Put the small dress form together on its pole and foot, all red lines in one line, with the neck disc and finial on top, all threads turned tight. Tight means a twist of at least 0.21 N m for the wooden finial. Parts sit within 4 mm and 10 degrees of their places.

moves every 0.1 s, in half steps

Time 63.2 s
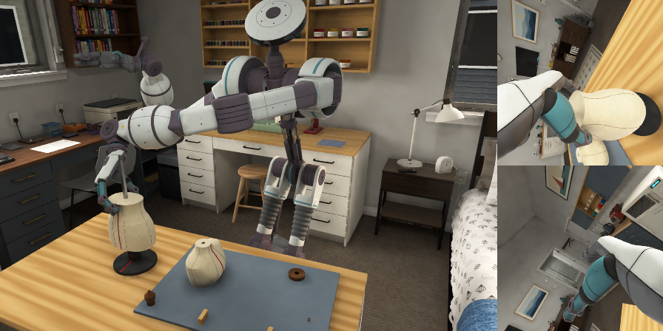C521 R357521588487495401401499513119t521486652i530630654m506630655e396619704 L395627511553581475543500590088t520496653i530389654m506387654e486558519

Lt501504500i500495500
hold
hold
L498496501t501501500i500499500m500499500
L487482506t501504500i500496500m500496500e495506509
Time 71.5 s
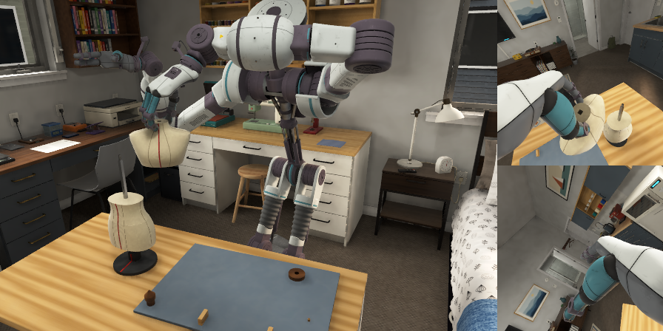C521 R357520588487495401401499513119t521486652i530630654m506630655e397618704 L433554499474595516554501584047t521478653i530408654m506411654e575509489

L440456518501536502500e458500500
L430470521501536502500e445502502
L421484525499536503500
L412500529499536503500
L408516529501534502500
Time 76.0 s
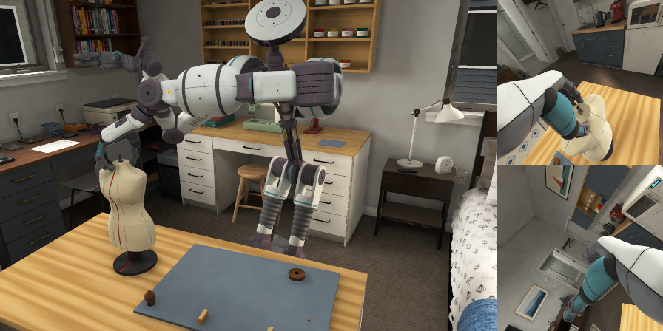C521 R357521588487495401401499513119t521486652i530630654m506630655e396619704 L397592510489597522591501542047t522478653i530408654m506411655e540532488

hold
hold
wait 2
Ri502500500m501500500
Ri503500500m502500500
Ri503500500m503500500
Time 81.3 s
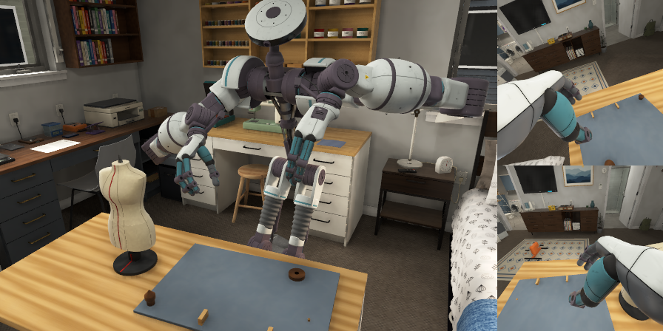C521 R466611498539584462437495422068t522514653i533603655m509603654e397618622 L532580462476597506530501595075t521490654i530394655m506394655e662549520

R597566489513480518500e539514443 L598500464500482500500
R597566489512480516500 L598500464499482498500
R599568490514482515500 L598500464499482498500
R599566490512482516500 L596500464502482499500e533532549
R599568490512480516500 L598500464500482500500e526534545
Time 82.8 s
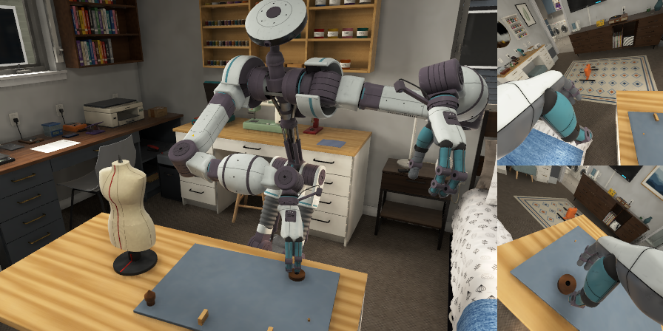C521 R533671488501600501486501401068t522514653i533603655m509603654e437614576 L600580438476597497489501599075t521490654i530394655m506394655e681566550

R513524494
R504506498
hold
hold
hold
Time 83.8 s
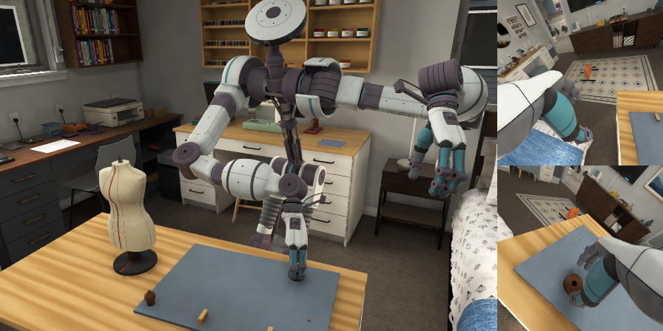C521 R536676487500600500488500401068t522514653i533603655m509603654e440616575 L600580438476597496489501599075t521490654i530394655m506394655e681566550

R501510502
R501510502
R503512501
R501512502
R501510502
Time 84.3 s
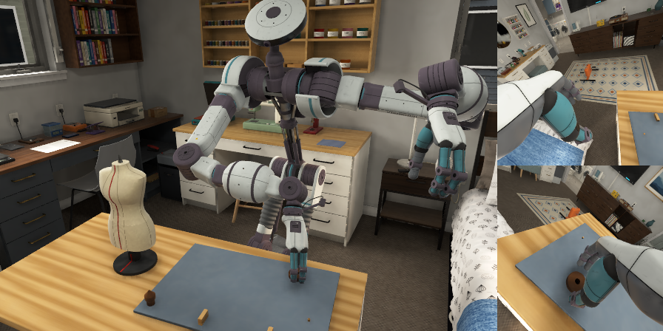C521 R536679488500600500489500401068t522514653i533603655m509603654e440617576 L600580438476597496489501599075t521490654i530394655m506394655e681566550

R500510500
R500512500
R500512500
R500512500
R500510500
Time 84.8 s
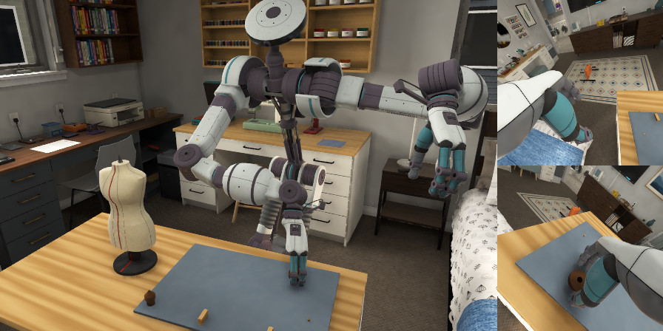C521 R536682488500600500489500401069t521513653i533603655m509603654e441618576 L600580438476597496489501599075t521490654i530394655m506394655e681566550

R500500500
hold
hold
hold
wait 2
Rt500503500i500498500m500498500
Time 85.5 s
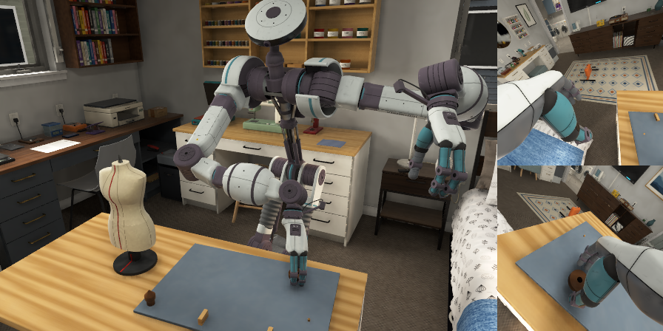C521 R536682488500600500489500401069t522513653i533603655m509603654e441618576 L600580438476597496489501599075t521490654i530394655m506394655e681566550

Rt500505500i500495500m500495500
Rt500505500
Rt500505500i500495500m500495500
Rt500504500i500495500m500495500
Rt500504500i500495500m500495500
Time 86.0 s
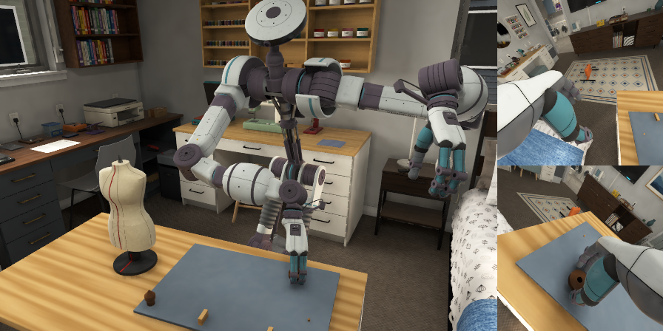C521 R536682488500600500489500401057t522519653i533596655m509596654e441618576 L600580438476597496489501599075t521490654i530394655m506394655e681566550

Rt500504500i500495500m500495500
Rt500504500i500495500m500495500
Rt500504500i500495500m500495500
Rt499500500i500495500m501500500
Ri500495500
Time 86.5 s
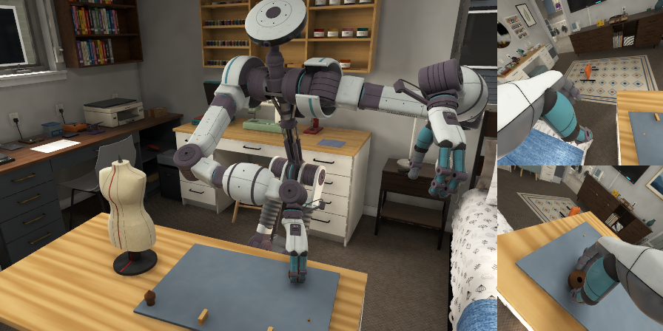C521 R536682488500600500489500401048t522521654i534589655m509590655e441618576 L600580438476597496489501599075t521490654i530394655m506394655e681566550

Rt500504499i500499499m500498499
Rt501509499i500499499m500496499
Rt501512498i500497499m499495499
hold
Rt501510499i499495500m500495499
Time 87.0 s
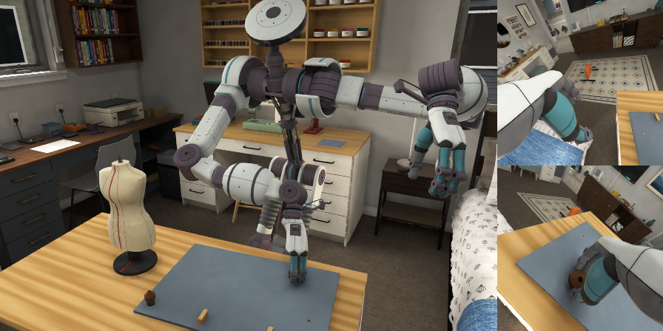C521 R536682488500600500489500401046t522523653i534588654m509590654e441618576 L600580438476597496489501599075t521490654i530394655m506394655e681566550

Rm500494499
Ri499495499
hold
R500494500
R500474500
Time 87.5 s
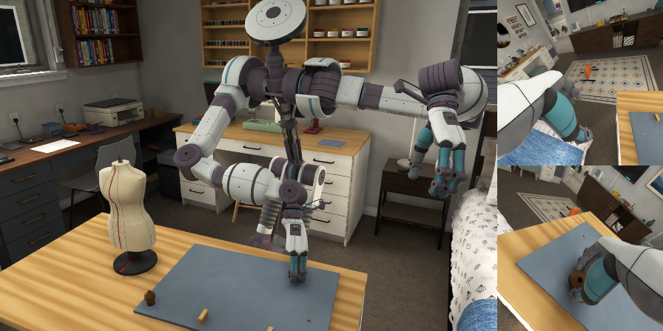C521 R536681488500600500489500401046t522522653i534588654m509590654e441618576 L600580438476597496489501599075t521490654i530394655m506394655e681566550

R492448502502502499500
R468428507502504499500
R444418512500506500500e449468509
R429418514500508500500e442468517
R421424516500510500500e439466521
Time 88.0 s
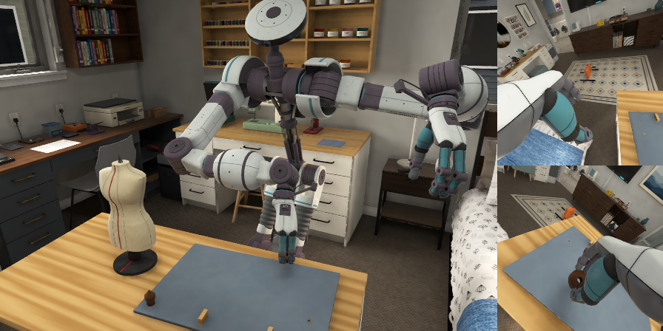C521 R526663490500600500484500401046t522522653i534588654m509590654e430610577 L600580438476597497489501599075t521490654i530394655m506394655e681566550

R418426515503510501500e440464523
R418428515503508501500
R418428515503508501500
R418428515500510500500
R418428515500510500500
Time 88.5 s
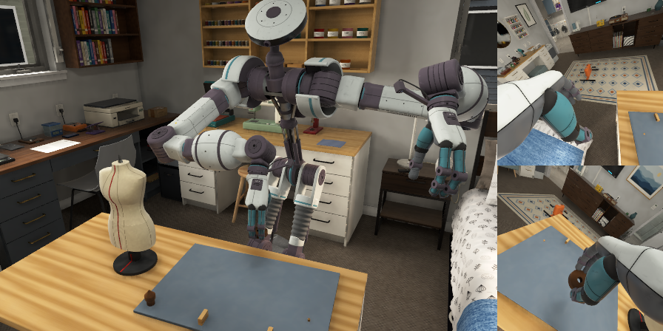C521 R504643494500600500476500403045t522522653i534588654m509589654e414600584 L600580438476597496489501599075t521490654i530394655m506394655e681566550

R417428516503510501500e448464530
R417428516503510501500e453466532
R418428515503510501500
R418426513500510500500
R418430515500510500500
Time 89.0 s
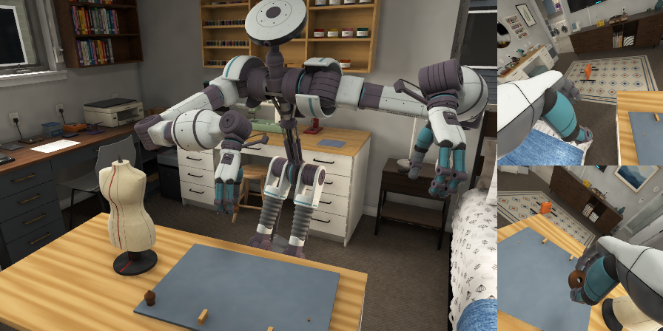C521 R481624497501600500467500406045t522522653i534588654m509589654e400590593 L600580438476597496489501599075t521490654i530394655m506394655e681566550

R417430516501510502500
R418428515503508501500
R418428515502508499500t499510499e465462537
R418428515500510500500e466466536
R418430515500510500500e468462535
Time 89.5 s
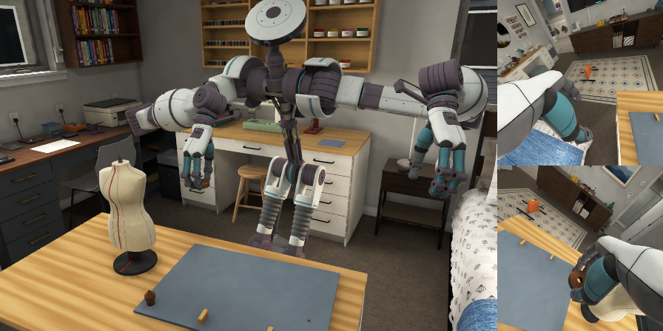C521 R459604501501600500459500409046t521522653i534587654m509590655e389579604 L600580438476597496489501599075t521490654i530394655m506394655e681566550

R418428515501510502500e471458536
R418426515501510502500
R418428515500510500500
R418434515502510499500
R413436518503510501500
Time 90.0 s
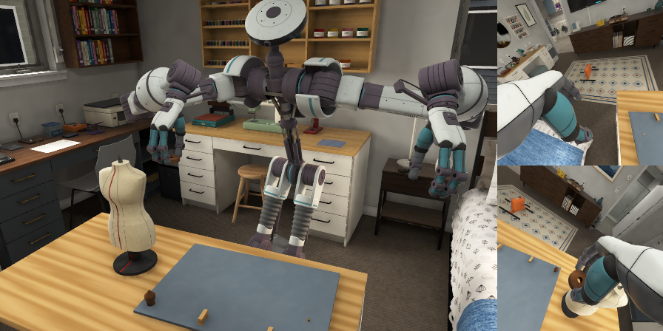C521 R436585505501600500451501413046t521522653i534587654m509590655e381568614 L600580438476597497489501599075t521490654i530394655m506394655e681566550

R409444518500510500500
R402458519500510500500
R398480519500510500500
R400500518499510503500e482506551
R412514516499508503500
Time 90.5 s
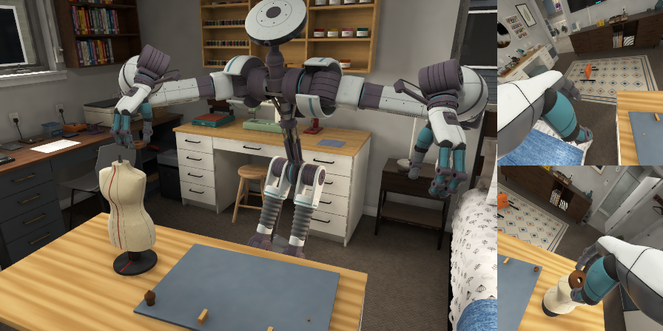C521 R410577509501600500443501418046t521522653i534587654m509590655e375564627 L600580438476597496489501599075t521490654i530394655m506394655e681566550

R431516514500506500500
R452512510500504500500
R470510506500504500500t501510498m501495498
R486504503
R497500499
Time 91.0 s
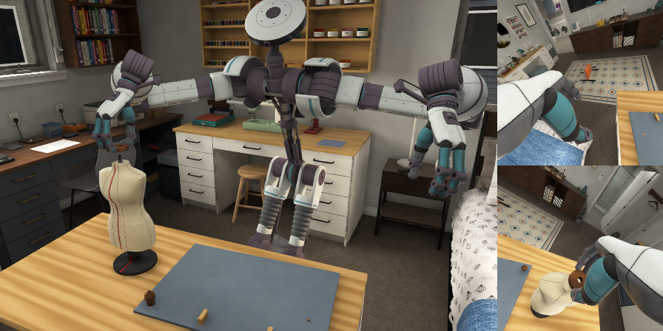C521 R397580511501600501440501420046t521522653i534587654m509590654e373565633 L600580438476597496489501599075t521490654i530394655m506394655e681566550

hold
hold
R500502500
R499506498
R496508497
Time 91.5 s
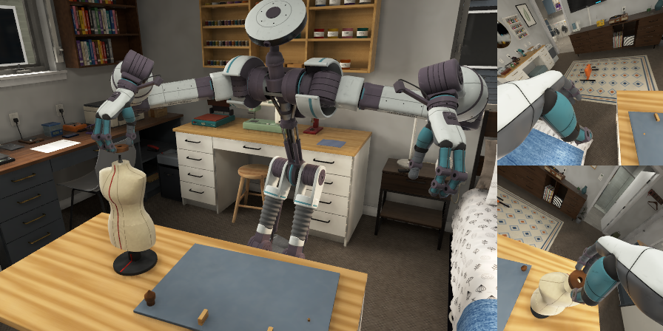C521 R397580511501600501440501420046t521522653i534587654m510590654e373565633 L600580438476597496489501599075t521490654i530394655m506394655e681566550

R496510495
R498510496t502510499
R500510500
R500510500
R500510500
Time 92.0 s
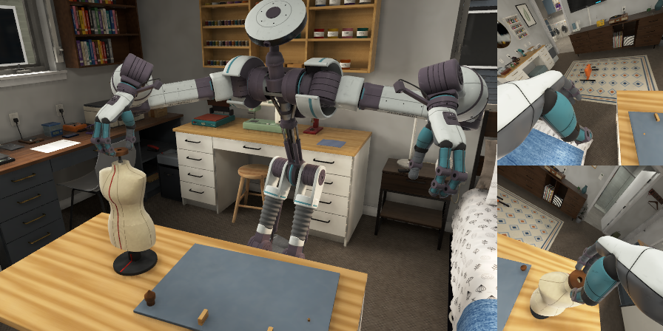C521 R397583511501600501440501420046t522522653i534588654m510590654e373567633 L600580438476597496489501599075t521490654i530394655m506394655e681566550

R500510500
R500510500
R500510500
R500510500
R500510500
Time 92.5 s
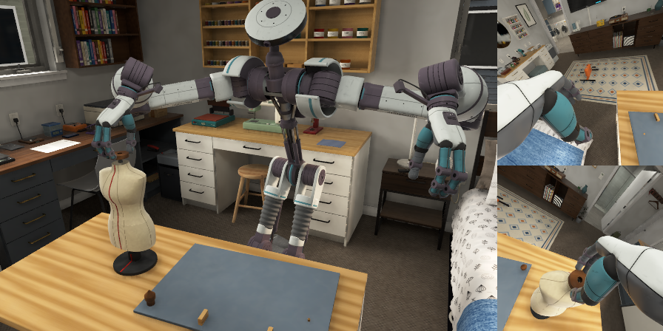C521 R397586510501600500440501420046t522522653i534588654m510590654e374568634 L600580438476597496489501599075t521490654i530394655m506394655e681566550

R500512500
R498510501
R498510501
R500510500
R500512500
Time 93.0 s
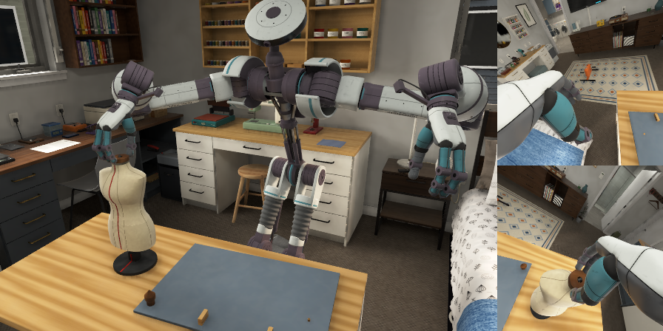C521 R397588511501600501440501420046t522522653i534588654m510590654e374569635 L600580438476597496489501599075t521490654i530394655m506394655e681566550

R500512500
R500510500
R500506500
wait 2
Rt500505500i499498500m500497500
Rt500501500i500500501m500499500
Rt500499500i500501500m500501500
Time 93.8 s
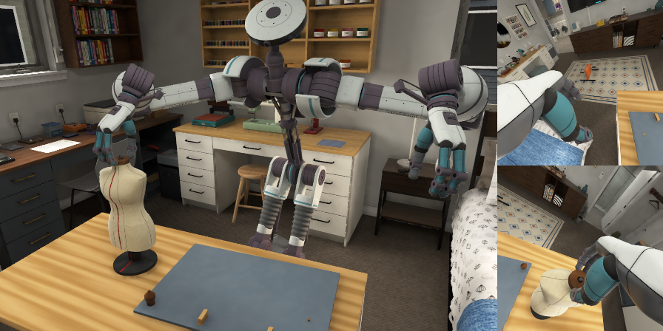C521 R397590511501600500440501420047t522521653i534588655m509590654e374570635 L600580438476597496489501599075t521490654i530394655m506394655e681566550

hold
Rt500499500i500501500m500501500
Ri500502500m500502500
Rt500495500i500506500m500506500
Rt500494500i500510500m500508500
